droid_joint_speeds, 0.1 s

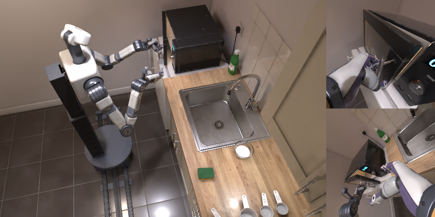R joints 12 18 -2 142 -144 77 -80, 486 -117 243, 39 91 -16, 85 -42 -31, 96, tips 15 -12 123, 21 106 124, 4 106 125, -13 107 122, -28 104 102. L joints 29 13 -21 103 -8 -77 94, 681 172 101, 60 -41 -68, -57 -82 0, 46, tips 15 -17 124, 21 -77 125, 4 -77 125, -12 -78 122, -27 -80 109. Torso joints 749. Base. Camera 12 -1254 1497, 24 53 -82, 89 -46 -3

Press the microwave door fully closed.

[-0.05, 0.00, 0.00, 0.00, -0.01, -0.05, -0.03, 0.00, 0.000, 0.000, 0.000, 0.000, 0.000, 0.000, 0.000, 0.000, 0.000, 0.000, 0.000, 0.000, 0.000, 0.000, 0.000, 0.45, 0.02, -0.47, -0.57, 0.00, 0.03, 0.53, 0.53, 0.000, 0.000, 0.000, 0.000, 0.000, 0.000, 0.000, 0.000, 0.000, 0.000, 0.000, 0.000, 0.000, 0.000, 0.000, 0.014, 0.000, 0.000, 0.00]
